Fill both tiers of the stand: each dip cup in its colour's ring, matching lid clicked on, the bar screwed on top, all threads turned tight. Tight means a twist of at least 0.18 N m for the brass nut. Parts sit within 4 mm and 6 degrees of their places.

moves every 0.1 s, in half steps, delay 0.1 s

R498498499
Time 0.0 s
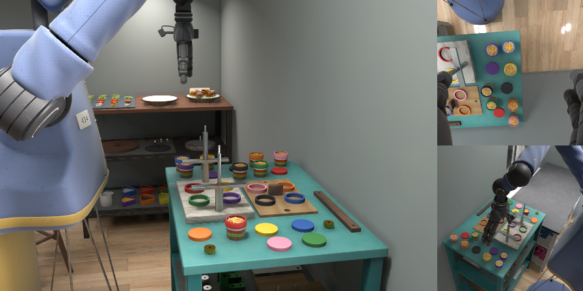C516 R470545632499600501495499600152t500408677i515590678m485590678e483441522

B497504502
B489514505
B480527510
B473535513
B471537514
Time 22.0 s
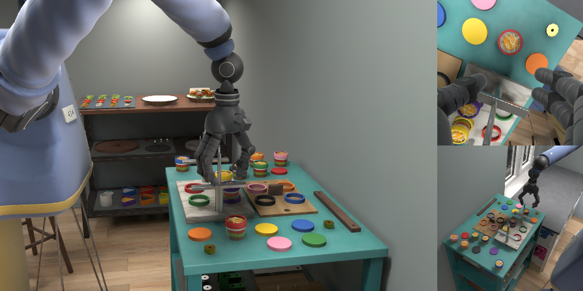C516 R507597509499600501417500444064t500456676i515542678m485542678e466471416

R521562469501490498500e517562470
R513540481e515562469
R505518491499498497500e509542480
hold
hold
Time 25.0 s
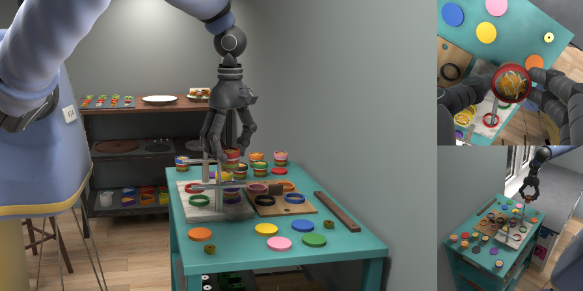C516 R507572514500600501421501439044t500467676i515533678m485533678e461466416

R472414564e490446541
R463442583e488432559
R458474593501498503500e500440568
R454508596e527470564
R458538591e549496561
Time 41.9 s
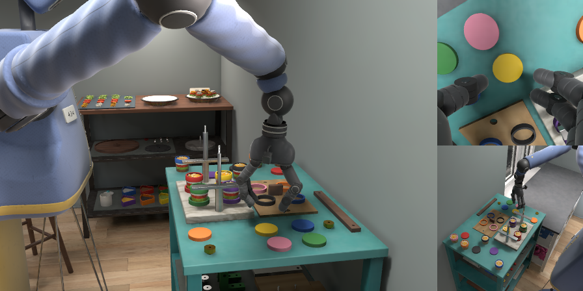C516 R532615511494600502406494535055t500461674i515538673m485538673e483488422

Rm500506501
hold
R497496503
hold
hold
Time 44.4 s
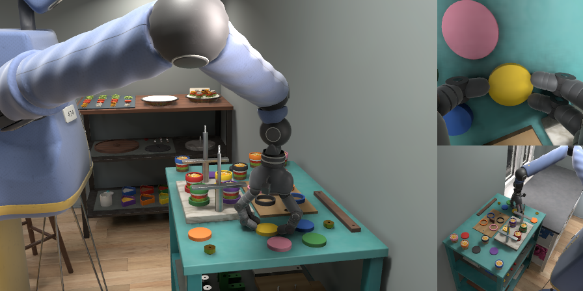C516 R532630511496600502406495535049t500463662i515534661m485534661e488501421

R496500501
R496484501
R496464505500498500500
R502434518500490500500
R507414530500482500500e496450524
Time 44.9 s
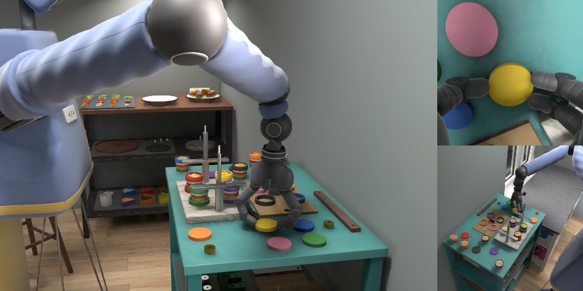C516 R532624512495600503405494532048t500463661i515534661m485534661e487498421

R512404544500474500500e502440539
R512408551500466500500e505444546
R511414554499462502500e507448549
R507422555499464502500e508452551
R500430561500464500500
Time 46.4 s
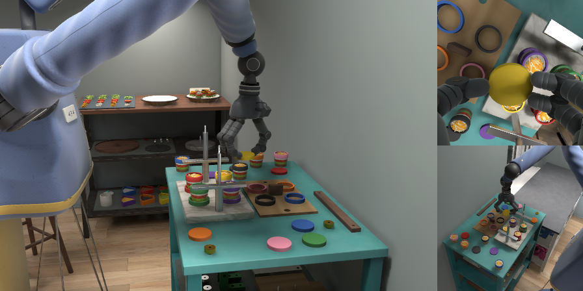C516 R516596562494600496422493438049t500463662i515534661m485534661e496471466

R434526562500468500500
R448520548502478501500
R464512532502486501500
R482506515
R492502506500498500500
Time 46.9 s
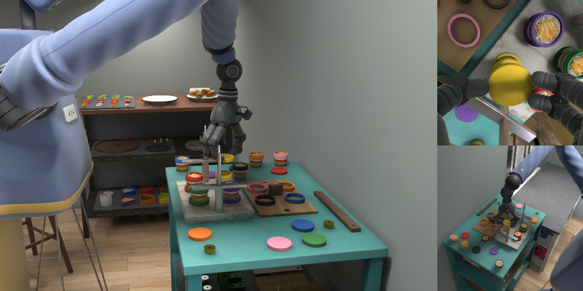C516 R504601573495600495435493424049t500463662i515534661m485534661e499472477

hold
hold
R499516502499500502500
R499534504499500504500
R501542504497500503500e518526517
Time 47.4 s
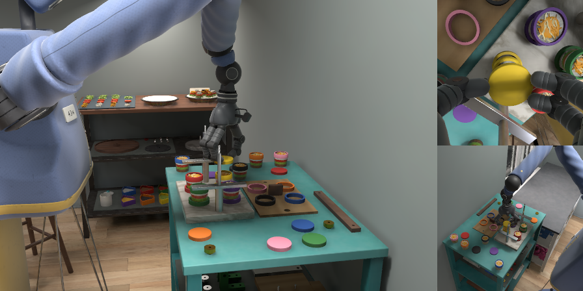C516 R504605573494600495436492424049t500463662i515534661m485534661e501474478

R501540503e514522513
R497530501500500500500
R496520501
R497510501
hold
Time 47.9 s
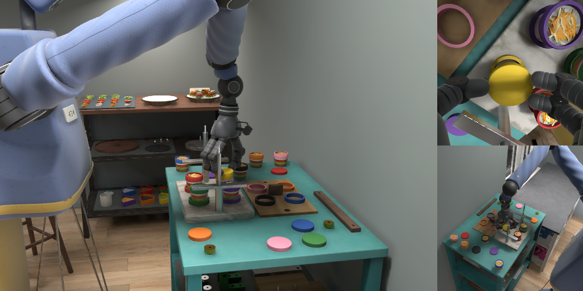C516 R504613573493600494436491424049t500463662i515534661m485534661e504479480

hold
R497496501t500510497i500490496m500490496
R497494501t500503499i500497499m500497499
R497490501t500499501i500501501m500501501
R497486501t500498503i500502504m500502504
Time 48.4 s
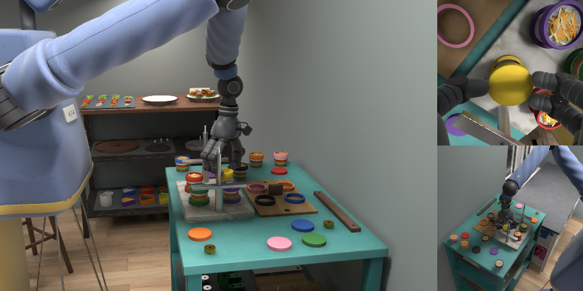C516 R504612573493600494436491424050t500462662i515535661m485534661e504478480

R497478501503500497500t500496506i500504506m500504506
R496472499506500494500t500500502i500496497m500496497
R496476499506500494500t500503495i500489495m500489495
R497488501506500496500
R499498504504500495500i500500499m500500499
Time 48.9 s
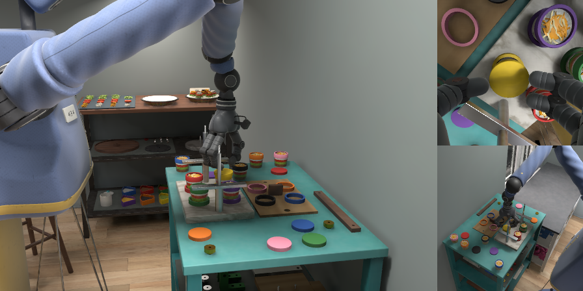C516 R504607573497600499435497424043t500463662i515528660m485528660e501476475

R497502503504500495500t500508495i500500499m500500499
R497502503503500497500t500501498i500496500m500496500
R497502501t500508499i500495500m500495500
R497502501t500501501i500496500m500496500
R497502501t500506498i500494498m500494498
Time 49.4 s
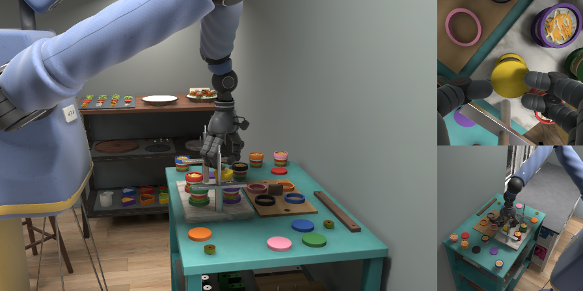C516 R504608573499600501435500424032t500470658i515525660m485525660e502477473

R497504501t500502500i500499500m500499500
R497504501t500501500i500499500m500499500
R497506501t500505499i500497499m500497499
R499506502t500501500i500501500m500501500
R499510502t500502501i500502501m500502501
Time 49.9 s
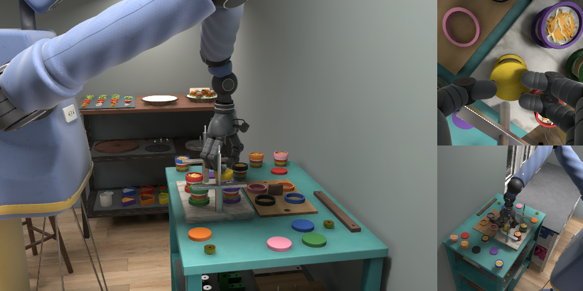C516 R504610573499600501435500424024t500474657i515521659m485521659e502478473

R497514501m500503501e506508502
R497518501e505510504
R497520503
R497528501
R496532501
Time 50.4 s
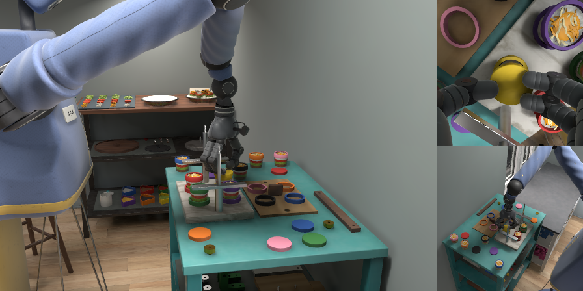C516 R504613573500600501435500424027t500474657i515524658m485524658e503479474

R496532501t500500502m500501502
Rt500500503i500501503m500501503
Ri500501504m500501504
Rt500500504
R496530501t500500505i500501505m500501505
R496524501
R496516501i500501505m500501505
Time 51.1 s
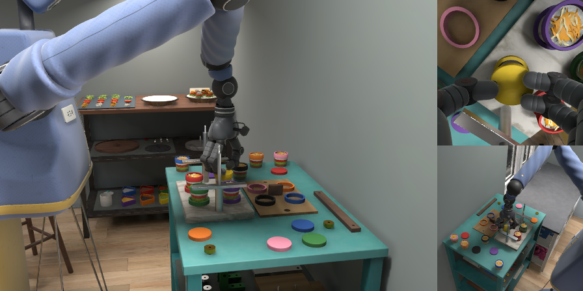C516 R504612573500600501435500424027t500475657i515524658m485524659e503479474

R496506501i500501505
R496494501t500494504i500506504m500507504
R497476503t500484505i500518507m500518507
R501456509t500476511i500523513m500523513
R513436523500498500500t500484511i500515510m500514510e484464509
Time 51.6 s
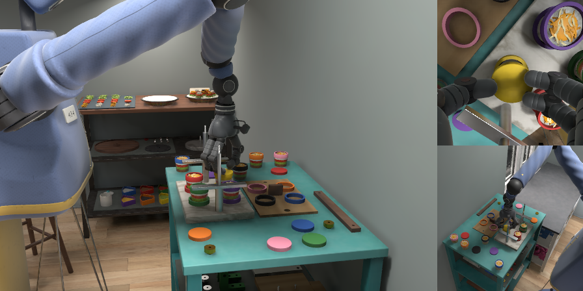C516 R505609573499600501435500424047t500465664i515535666m485535666e501476474

R523426539498496499500t500494506e483456526
R528422554498496499500i500499501m500499501e484458541
R525426563497496501500t500500501m500498500e487464551
R516438577t500502499e492470567
R503456585499496502500t500501499e498482580
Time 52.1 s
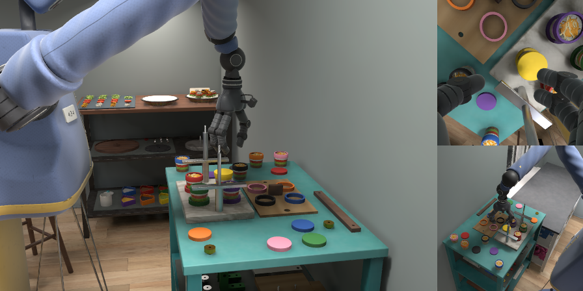C516 R511590586499600500438499422068t500454673i515545674m485544674e497465486

R486484590497496501500e504496586
R473512590498496499500e510510588
R463542578500496500500
R459562560500496500500
R457578540499496502500
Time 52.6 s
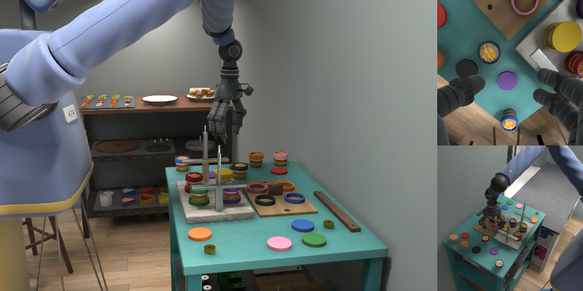C516 R505592608497600498441497420066t500455672i515544674m485544674e500468508

R456584529500496500500
R459584522500496500500e524550540
R461576516e519546536
R471556511500498500500
R480538508500498500500
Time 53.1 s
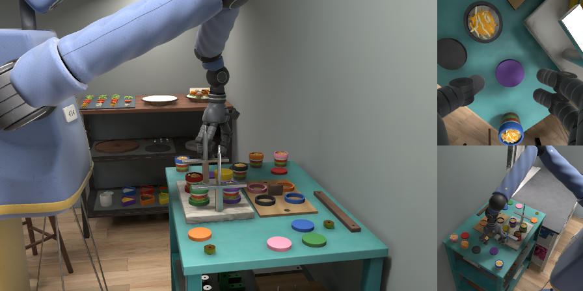C516 R495614614497600496443495418066t500455672i515544674m485544674e505480519

R490518505
hold
hold
hold
R497512501
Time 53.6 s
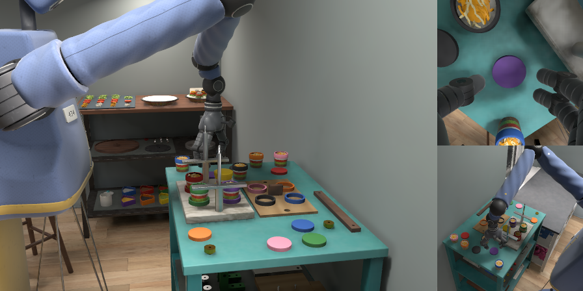C516 R494617615497600497444495418066t500455672i515544674m485544674e506482520

R497528501
R497536501
R499534502
R497528501
R497520501t500502497i500495494m500496494
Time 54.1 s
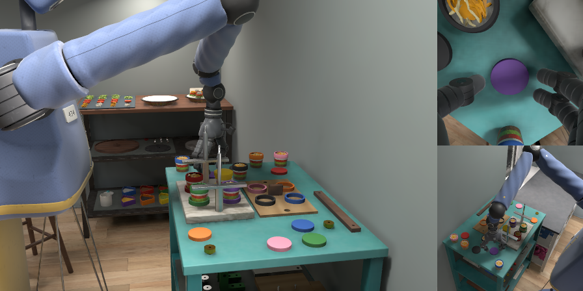C516 R494625615497600496444495418066t500455672i515544674m485544674e508488522

R497514501t500505492i500495492m500495492
R497510501i500495493m500496493
R497508501t500503494i500496492m500496492
R497510501i500496493m500496493
R497510501t500501498i500496495m500496495
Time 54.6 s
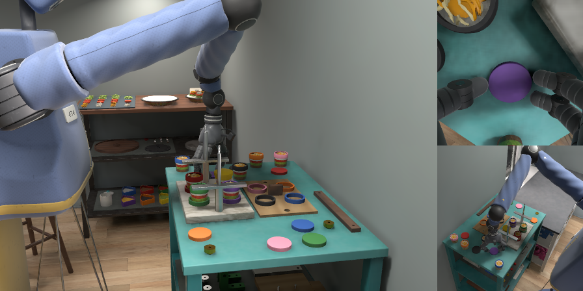C516 R493629615497600497444495418053t500461664i515536663m485536663e509490523

R499508502t500502497i500496498m500496498
R497506501i500496500m500496500
Rt500502502i500499499m500498499
Rt500508502i500495498m500495498
Rt500513499i500492496m500491496
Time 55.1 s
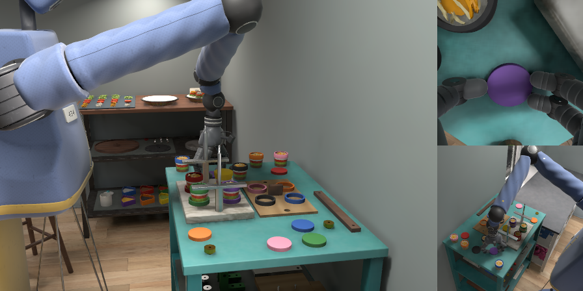C516 R493630615497600497444496418050t500461662i515534660m485533660e510491523

Rt500515497i500490496m500490496
Rt500515496i500488496m500488496
R498502499t500515494
hold
R498498499e499498504
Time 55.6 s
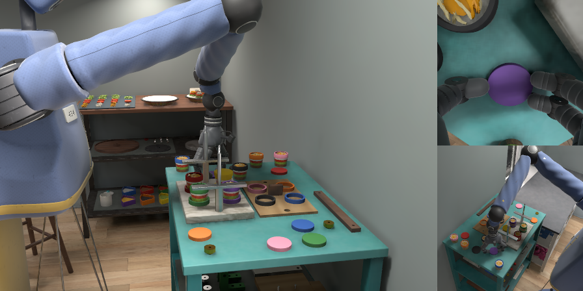C516 R493630615497600497444496418049t500463662i515534660m485534661e510491523

R497484501e496486501
R497464503
R497436503500504500500
R497414501500508500500
R498400499500512500500
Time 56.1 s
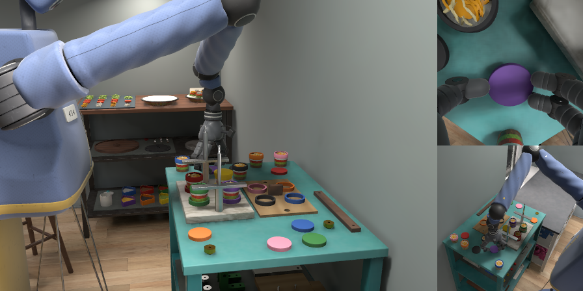C516 R493621615497600497442496419049t500463661i515534661m485534661e507483520

R497398501499514502500t500513495m500486494e475444475
R499394502499516502500e472442478
R499394502498518499500e472446478
R498394499498520499500e473450474
R498398493499520502500e472452469
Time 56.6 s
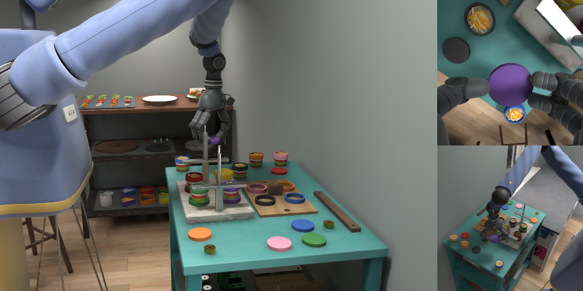C516 R494593615496600497431496428048t500463661i515534661m485534661e499467513

R505406474499520502500
R511418449500522500500
R517444425500522500500
R520472410500522500500
R521494401497522501500e490498404
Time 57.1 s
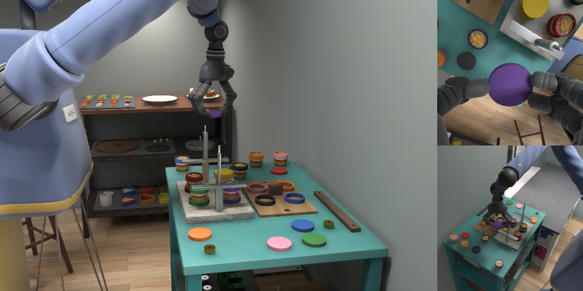C516 R497573601496600499418496443048t500463661i515534661m485534661e494460492

R520506403497520501500e472478414
R520518405498520499500e476486416
R516530408498520499500e491512415
R518544411500520500500e503534417
R521554414500520500500e507542422
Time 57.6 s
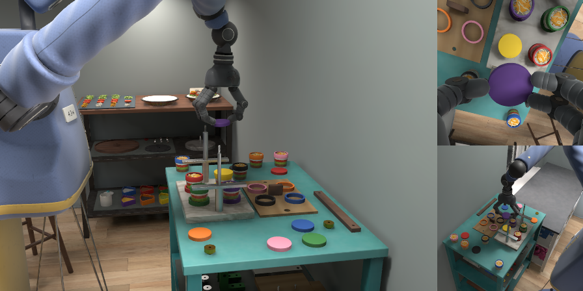C516 R502578575495600500408496460048t500463661i515534661m485534661e490461469

R519560420498520499500e509546429
R514566429498518499500e511550438
R511566436498516499500e509548444
R510562440500514500500t500512496e507546448
R509546455500510500500
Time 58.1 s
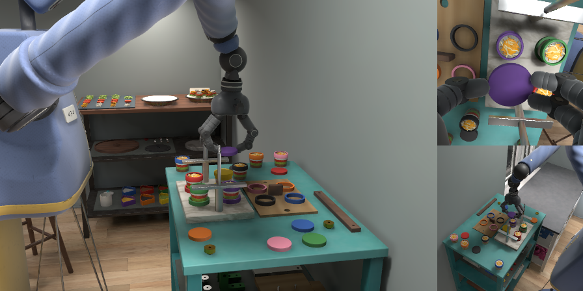C516 R507595555495600501403495476048t500463661i515534661m485534661e492473452

R506530470
R500514487498502499500
R498502499
hold
hold
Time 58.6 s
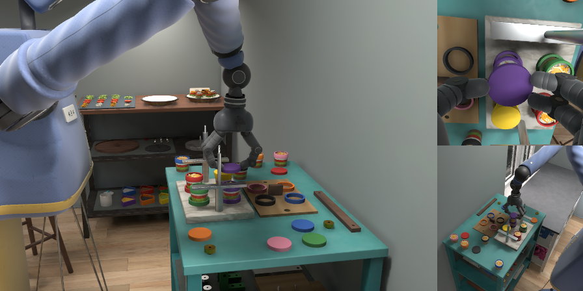C516 R509601549495600501402495480049t500463661i515534661m485534661e493476449

R499516502497500503500
R501534503495500509500
R501544503495500509500
R499542502
R497532501
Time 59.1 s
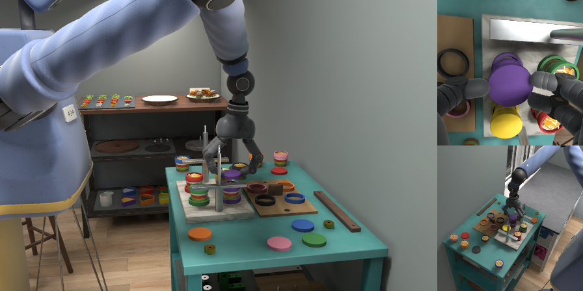C516 R509609549490599498403489480049t500463661i515534661m485534661e497481453

R496520501e507512504
R497508501
Rt500512497i500487494
hold
hold
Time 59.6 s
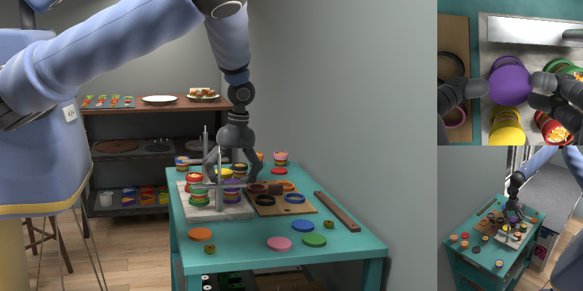C516 R509613549490599498403490480049t500463661i515534661m485534661e498482453

R497496501t500507499i500493498m500493498
R497494501t500500499i500500501m500500501
R497490501t500500501i500502503m500502503
R497486503t500497504i500503505m500503505
R497478503501500496500t500497506i500504507m500504507
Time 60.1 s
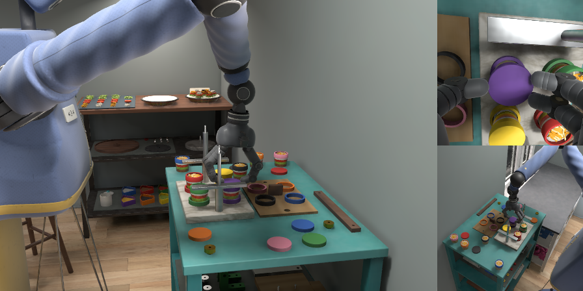C516 R509612549490599498403490480051t500462662i515535663m485535663e498481453

R496472501503500492500t500500504i500496497m500496497
R496476501503500491500t500515493i500489494m500489494
R497488501503500491500
R497498501503500492500t500510493i500492498m500492498
R499500502503500492500t500502497
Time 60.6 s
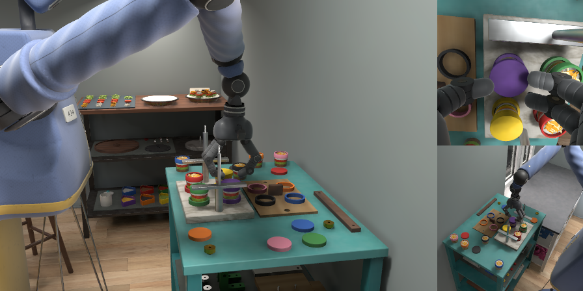C516 R509608549497600500402497480033t500473660i515528660m485528661e495479450

R497500501
R497502501t500501500
hold
R497502501
R497504501
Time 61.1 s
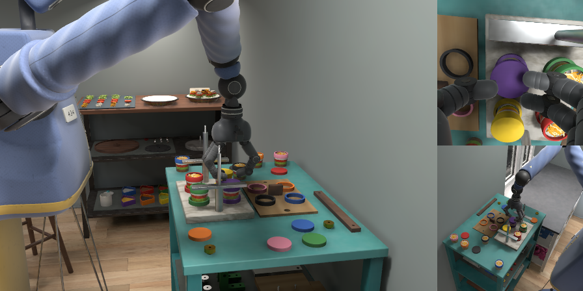C516 R509608549500600501402500480028t500474658i515524660m485524660e495480449

R497506501
R497506501
R497506501
R497510503
R497516503
